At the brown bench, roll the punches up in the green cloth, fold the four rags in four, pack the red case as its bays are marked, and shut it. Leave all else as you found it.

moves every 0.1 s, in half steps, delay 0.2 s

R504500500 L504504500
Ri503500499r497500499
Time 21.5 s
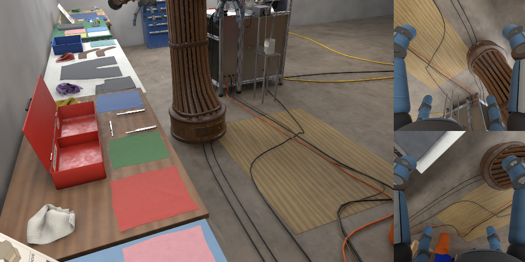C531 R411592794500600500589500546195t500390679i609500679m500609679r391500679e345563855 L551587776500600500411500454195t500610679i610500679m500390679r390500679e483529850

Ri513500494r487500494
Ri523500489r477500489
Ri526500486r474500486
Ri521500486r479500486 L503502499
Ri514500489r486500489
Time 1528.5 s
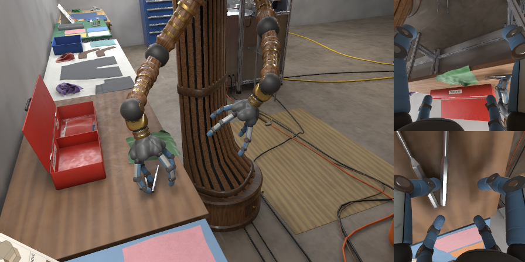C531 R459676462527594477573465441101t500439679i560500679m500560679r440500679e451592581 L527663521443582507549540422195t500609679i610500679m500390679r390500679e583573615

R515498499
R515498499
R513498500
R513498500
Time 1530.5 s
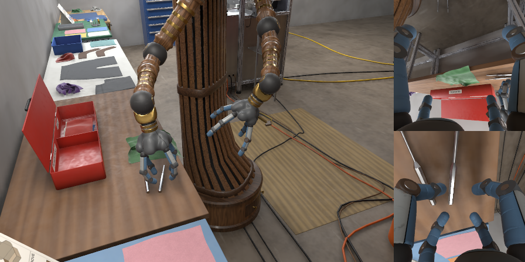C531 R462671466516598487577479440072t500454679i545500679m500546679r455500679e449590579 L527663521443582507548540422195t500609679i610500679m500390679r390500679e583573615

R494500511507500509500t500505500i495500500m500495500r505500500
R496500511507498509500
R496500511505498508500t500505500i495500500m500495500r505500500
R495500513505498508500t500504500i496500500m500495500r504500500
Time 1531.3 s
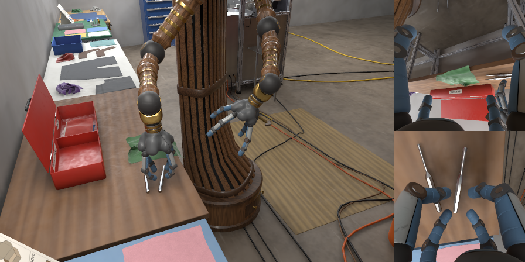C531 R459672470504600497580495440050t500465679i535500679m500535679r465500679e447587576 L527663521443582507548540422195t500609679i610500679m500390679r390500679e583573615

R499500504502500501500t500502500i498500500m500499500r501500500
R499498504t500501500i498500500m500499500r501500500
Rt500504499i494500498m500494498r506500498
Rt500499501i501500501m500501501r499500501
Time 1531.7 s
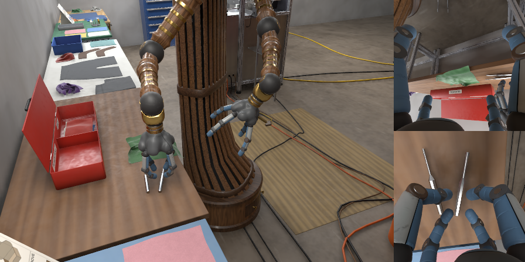C531 R459672471500600500580500440043t500469678i531500677m500531677r469500677e447586574 L527663521443582507548540422195t500609679i610500679m500390679r390500679e583573615

Rt500503499i495500499m500495499r505500499
R499502502500504500500t500498501i503500502m500504502r496500502
R501508498500508500500t500503499i497500499m500497499r503500499
R500512496500512500500t500500501i501500501m500501501r499500501
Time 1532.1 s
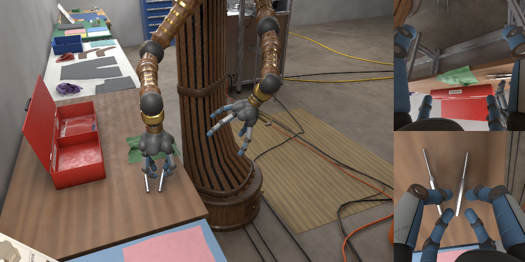C531 R459672471500600500580500440041t500469678i529500678m500530677r470500678e447586574 L527663521443582507548540422195t500609679i610500679m500390679r390500679e583573615

R500514496500512500500t500501499i497500499m500498499r502500499
R500512496499512502500t500504498i493500497m500493497r507500497
R499512497499512502500t500499501i501500501m500501501r499500501
R498512499498510499500t500502500i497500499m500497499r503500499
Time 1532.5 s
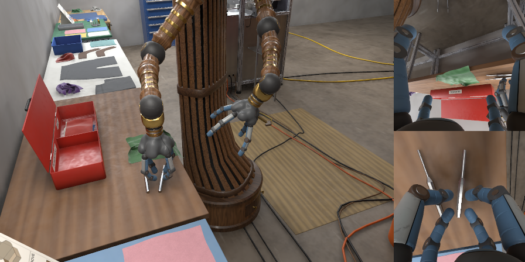C531 R459675470500600501575500434039t500471678i528500678m500529678r471500678e448587573 L527663521443582507549540422195t500609679i610500679m500390679r390500679e583573615

R498512499498506499500t500506498i492500497m500492497r508500497
R497510501t500500501i503500502m500502502r498500502
R499510502t500500501i500500501m500501501r499500501
R501512503t500496502i507500503m500506503r494500503
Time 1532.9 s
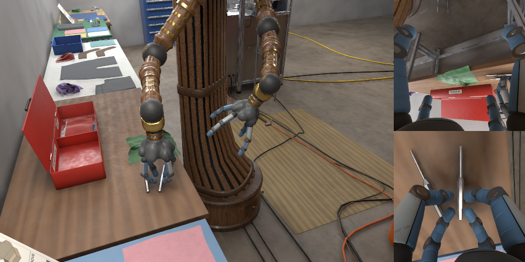C531 R458678469500600500571500429034t500472678i525500677m500526677r474500677e450589572 L527663521443582507549540422195t500609679i610500679m500390679r390500679e583573615

R501512503
R500508504
hold
R499498504
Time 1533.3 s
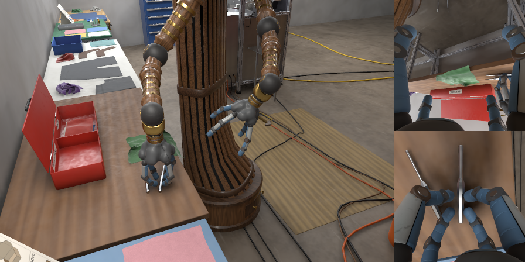C531 R458681469500600500570500429035t500473678i526500678m500527678r473500678e451589571 L527663521443582507549540422195t500609679i610500679m500390679r390500679e583573615

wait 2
Rt500504500i495500500m500496500r504500500
hold
Rt500505500i495500500m500496500r505500500
Rt500504500i495500500m500495500r505500500
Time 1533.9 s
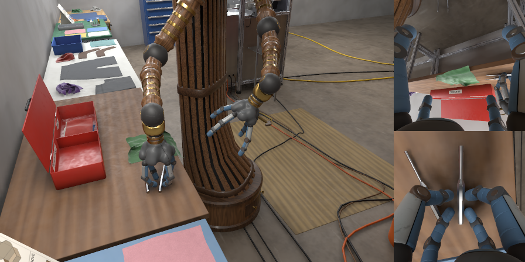C531 R458682469500600500570500429037t500472679i528500679m500528679r472500679e451589572 L527663521443582507548540422195t500609679i610500679m500390679r390500679e583573615

Rt500504500i495500500m500495500r505500500
Rt500504500i494500500m500495500r505500500
Rt500502499i496500498m500497498r503500498
Rt500506497i490499495m500491495r509501495
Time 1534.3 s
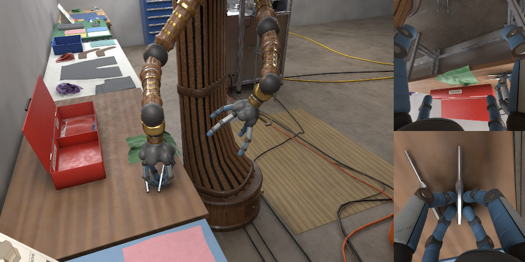C531 R458681469500600500570500429025t500478679i522500679m500523679r478500679e451589572 L527663521443582507548540422195t500609679i610500679m500390679r390500679e583573615

Rt500510494i485499490m500486491r515501491
Rt500511493i484498490m499485491r516501491
Ri486497492m497489494r512503493
Rt500506497i490494495m495492496r510504495
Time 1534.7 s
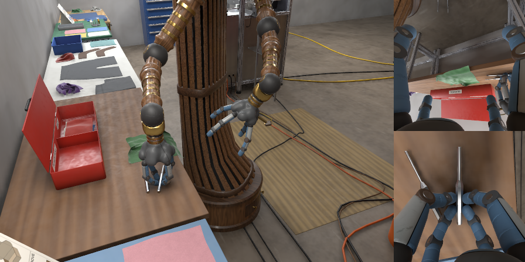C531 R458681469500600500570500429018t500480678i518502678m502518676r482498677e451589572 L527663521443582507548540422195t500609679i610500679m500390679r390500679e583573615

Rt500505498i488497494m497489495r512502494
Rm497489494
hold
R499498502
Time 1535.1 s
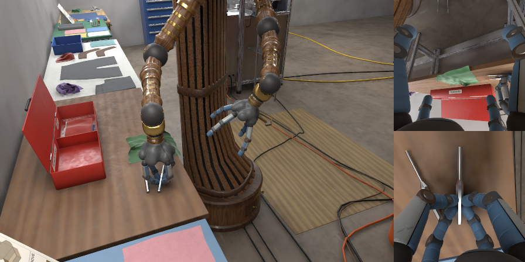C531 R458681469500600500570500429012t500484675i516503676m503516676r484498676e451589571 L527663521443582507548540422195t500609679i610500679m500390679r390500679e583573615

R499492502
R501486503e503502497
R499482504
R499480504
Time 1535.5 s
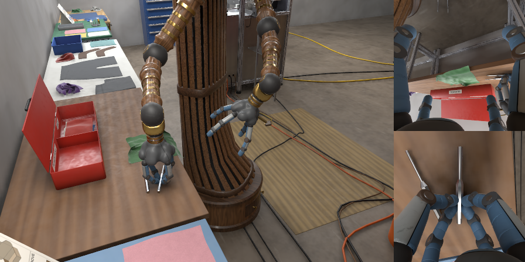C531 R458681469500600500570500429011t500485676i515503676m503515676r486496676e451589571 L527663521443582507548540422195t500609679i610500679m500390679r390500679e583573615

R499480504
R499484504
R499490502
hold
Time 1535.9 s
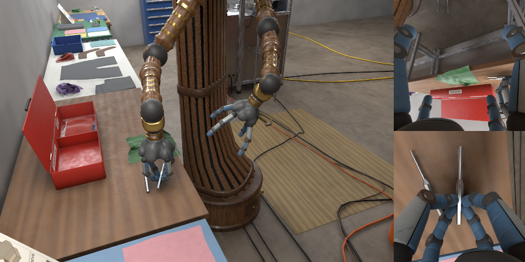C531 R458677469500600500570500429011t500485676i515503676m503515675r486496676e450589572 L527663521443582507548540422195t500609679i610500679m500390679r390500679e583573615

hold
hold
R497490526500494500500
R492484550500490500500
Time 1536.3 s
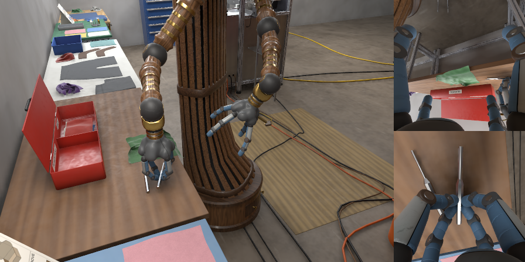C531 R458677469500600500570500429011t500485676i515503676m503515675r486496676e450589572 L527663521443582507548540422195t500609679i610500679m500390679r390500679e583573615

R490484560500488500500
R490484560501488498500
R490490562501488498500
R487496568500486500500
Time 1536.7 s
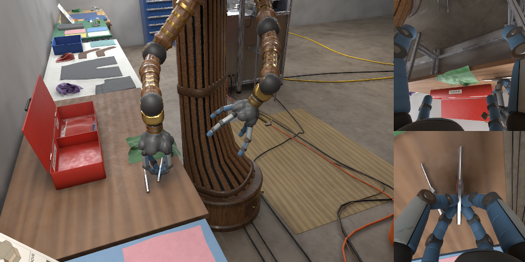C531 R457674477499600500575500433011t500485676i515503676m503515675r486496676e448589581 L527663521443582507548540422195t500609679i610500679m500390679r390500679e583573615

R487498570502486501500
R487498570503488499500
R487498570503488499500
R486498572500486500500
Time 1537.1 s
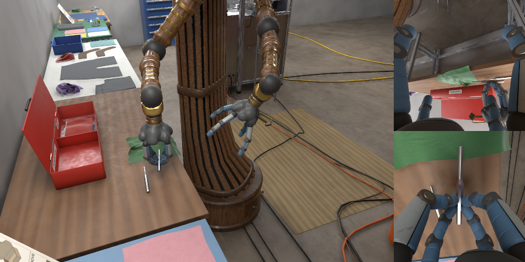C531 R455673491499600500581500441011t500485676i515503676m503515675r486496676e446589595 L527663521443582507548540422195t500609679i610500679m500390679r390500679e582573615

R486496572500486500500
R486496572503488499500
R487498570503488499500
R485498569501488498500
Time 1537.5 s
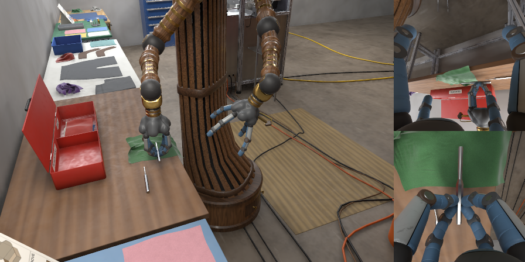C531 R452673506499600499586500449011t500485676i515503676m503515675r486496676e444586610 L527663521443582507548540422195t500609679i610500679m500390679r390500679e582573615

R487498570501486498500
R487498568502488501500
R489504553502492501500
R493512536501494498500
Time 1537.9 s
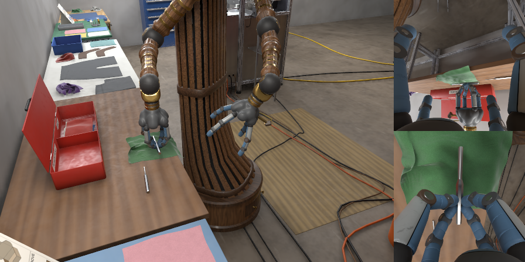C531 R450673521500600500591500458011t500485676i515503676m503515675r486496676e442581624 L527663521443582507548540422195t500609679i610500679m500390679r390500679e582573615

R494516528501494498500
R495514524
R496512516500498500500
R497510507e507508498
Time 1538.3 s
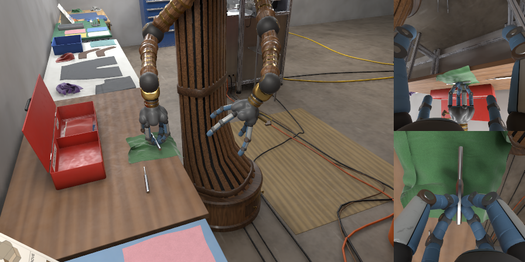C531 R448676530500600500593500463011t500485676i515503676m503515675r486496676e442577631 L527663521443582507549540422195t500609679i610500679m500390679r390500679e582573615

R501508503
R501508503
R501508503
R499506502
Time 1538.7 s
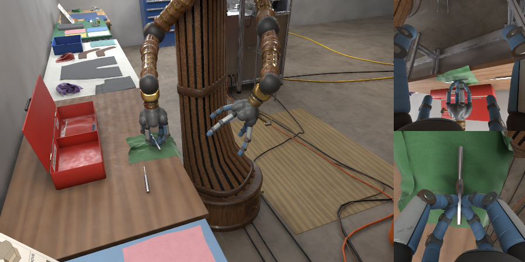C531 R447679532500600500593500464011t500485676i515503676m503515675r486496676e443578632 L527663521443582507549540422195t500609679i610500679m500390679r390500679e582573615

R502502501
R501500503
hold
hold
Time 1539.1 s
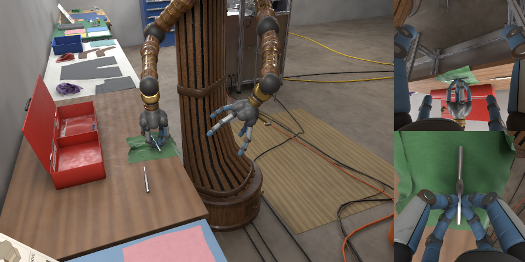C531 R447680532500600500593500464011t500485676i515503676m503515675r486496676e443579632 L527663521443582507549540422195t500609679i610500679m500390679r390500679e582573615

Rr510504493
Rt500501499i495497496m497495497r504504496
Rt500493501i505497500m497505501r494504500
Rt500488503i512497502m497512503r488504503
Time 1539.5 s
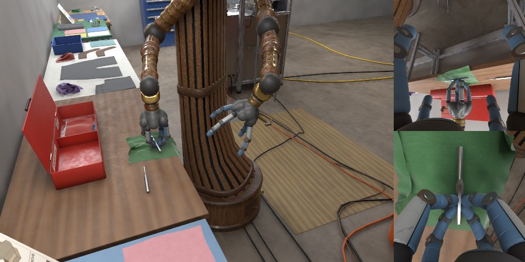C531 R447681532500600500593500464011t500485676i515503676m503515675r486496676e443579632 L527663521443582507549540422195t500609679i610500679m500390679r390500679e582573615

Rt500488504i513497504m498513504r487504504
Rt500494502i509499503
Rm500503501r496500501
hold
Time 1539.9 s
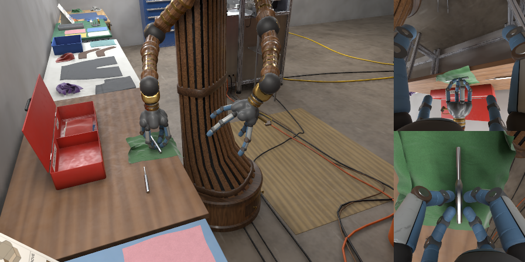C531 R447680532500600500593500464034t500473679i526500678m500526678r474500678e443579632 L527663521443582507549540422195t500609679i610500679m500390679r390500679e582573615

hold
hold
hold
R502500501
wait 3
R499484502t500499500i501500500m500501500r499500500
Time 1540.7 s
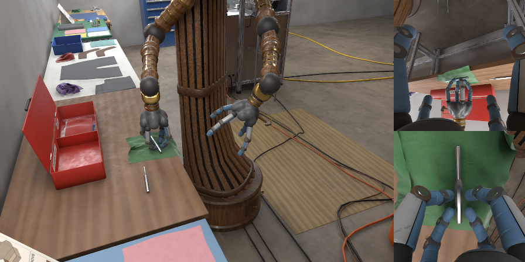C531 R447681532500600500593500464036t500472679i528500679m500528679r472500679e443579631 L527663521443582507549540422195t500609679i610500679m500390679r390500679e582573615

R499470502t500498500i502500500m500502500r498500500
R499466502
R499468502
R499480504
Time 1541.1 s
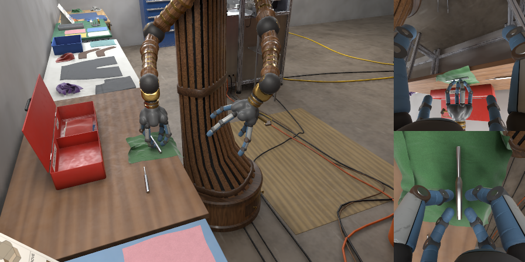C531 R447677532500600500593500464038t500471679i529500679m500529679r471500679e443578632 L527663521443582507548540422195t500609679i610500679m500390679r390500679e582573615

hold
hold
hold
R499498468500502500500
R498496437500506500500
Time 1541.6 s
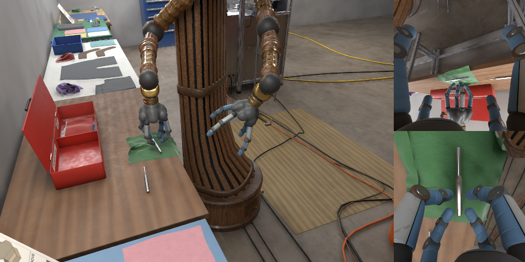C531 R447674532500600500593500464040t500471679i530500679m500530679r470500679e442576633 L527663521443582507549540422195t500609679i610500679m500390679r390500679e582573615

R498498425500508500500
R498498425500508500500
R498496425499506502500
R498496427499506502500
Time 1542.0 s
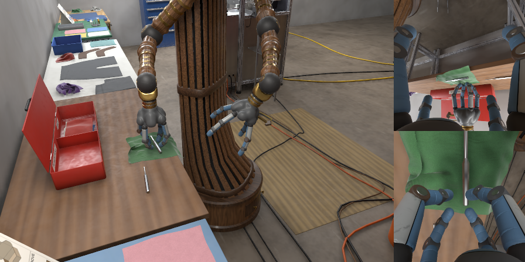C531 R447673521500600500592500461040t500471679i530500679m500530679r470500679e441580622 L527663521443582507549540422195t500609679i610500679m500390679r390500679e582573615

R498496427497508501500
R498496427497508501500
R495496428499506502500
R495496428499506502500
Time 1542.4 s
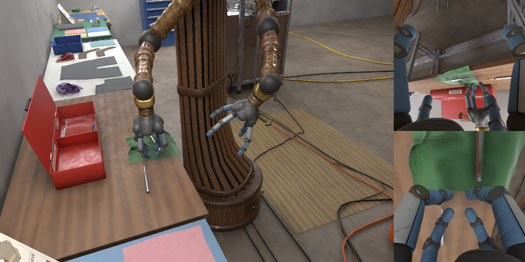C531 R446673504500600501590500456040t500471679i530500679m500530679r470500679e440583606 L527663521443582507549540422195t500609679i610500679m500390679r390500679e582573615

R498496427497508501500
R498496427497508501500
R498496427497506501500
R496498430497506501500m500499500
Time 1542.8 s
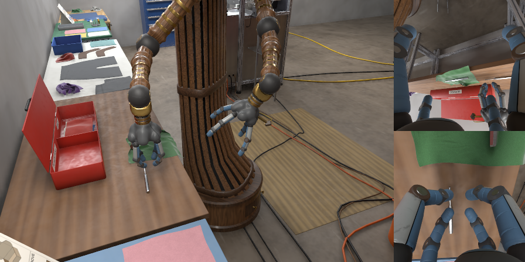C531 R445673487500600501587501451040t500471679i530500679m500530679r470500679e440583589 L527663521443582507549540422195t500609679i610500679m500390679r390500679e583573615

R495506449
R495516468i499500500
R496520477t500501500r501500500
R496520482
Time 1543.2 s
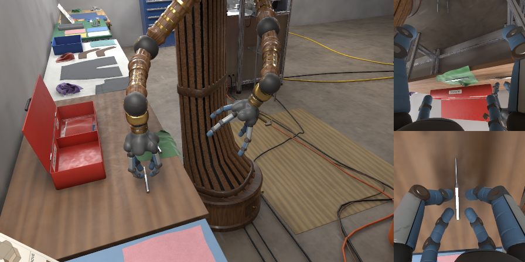C531 R445673472500600501585501447039t500471679i530500679m500529679r470500679e441581574 L527663521443582507549540422195t500609679i610500679m500390679r390500679e583573615

R497516490
R498512499
R499510502
R499510502
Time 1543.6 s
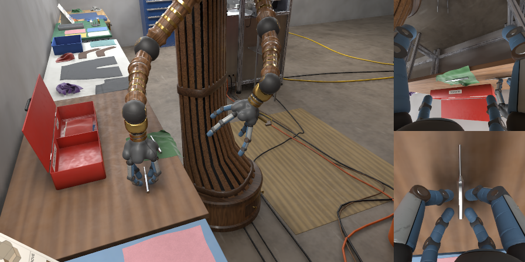C531 R444678468500600501585501448038t500471679i529500679m500529679r471500679e443581569 L527663521443582507549540422195t500609679i610500679m500390679r390500679e583573615

R499510504e512508492
R499510504
hold
hold
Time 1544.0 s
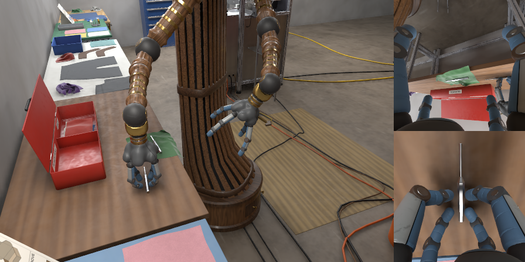C531 R444681468500600500585501447038t500471679i529500679m500529679r471500679e444582569 L527663521443582507549540422195t500609679i610500679m500390679r390500679e583573615

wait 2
Rt500502500i497500500m500497500r502500500
Rt500505500i495500500m500495500r504500500
Ri495500500m500495500r504500500
Rt500505500i494500500m500494500r505500500
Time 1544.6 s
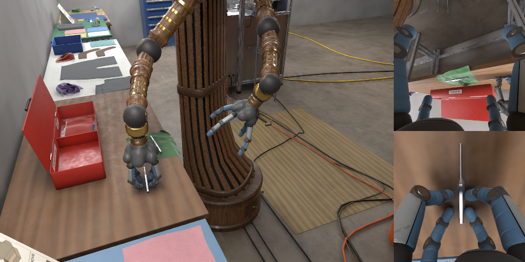C531 R444681468500600500585500447036t500473679i528500679m500528679r472500679e445583569 L527663521443582507548540422195t500609679i610500679m500390679r390500679e583573615

Rt500505500i494500500m500494500r505500500
Rt500505500i494500500m500494500r505500500
Rt500499500i499500499m500497499r505500500
Rt500503498i495499497m500495497r503500498
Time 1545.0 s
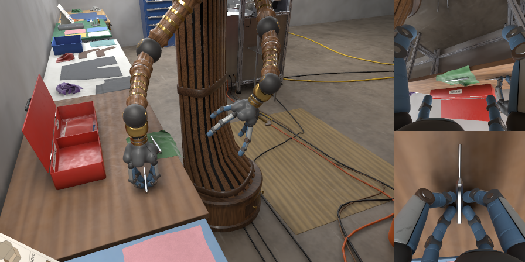C531 R444681468500600500585501447025t500478679i522500680m500522679r477500679e445583569 L527663521443582507548540422195t500609679i610500679m500390679r390500679e583573615

Rt500507496i488499494m499489494r509501495
Rt500512494i482499491m499484491r514501491
Rt500513493i482498490m498484491r516502491
Rt500512494i486496492m497487493r513503493
